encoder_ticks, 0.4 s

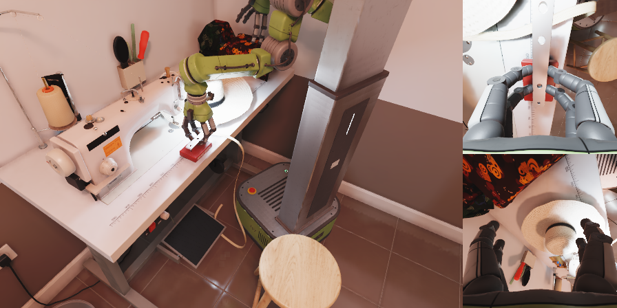R joints -38 -35 62 97 132 132 -1, 371 32 1008, 27 21 -94, -96 18 -23, 126, tips 18 -74 147, 18 74 147, -18 74 147, -18 -74 147. L joints 85 -25 19 105 137 123 75, 100 452 809, 0 0 -100, -92 -40 0, 18, tips 19 17 146, 18 -17 146, -18 -17 146, -18 16 146. Torso joints 785. Base. Camera -578 838 1455, 58 -45 -68, -59 -81 3
1613,1647,2759,3156,3546,3550,2037,126,18,-74,147,18,74,147,-18,74,147,-18,-74,147,3021,1763,2269,3239,3609,3448,2903,18,19,17,146,18,-17,146,-18,-17,146,-18,16,146,785,0,0,2048

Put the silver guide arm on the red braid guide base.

1613,1647,2759,3156,3547,3550,2037,126,18,-74,147,18,74,147,-18,74,147,-18,-74,147,3020,1769,2257,3230,3622,3425,2918,3,19,-4,135,18,15,129,-18,15,129,-18,-15,130,785,0,0,2048
